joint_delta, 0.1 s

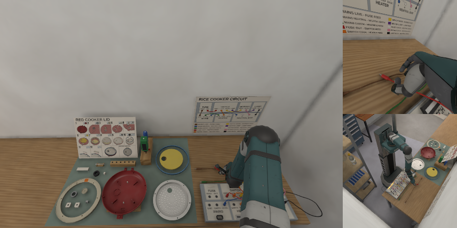R joints 13 72 107 -43 39, 581 -91 54, 30 32 -90, 72 -69 0, 12, tips 17 28 106, 17 66 108, 6 44 74. Torso joints 839. Base. Camera 23 181 998, 74 8 -66, 10 -99 0

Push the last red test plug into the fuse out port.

R478552433501530500t500500500i500500500m500500500 B500500500
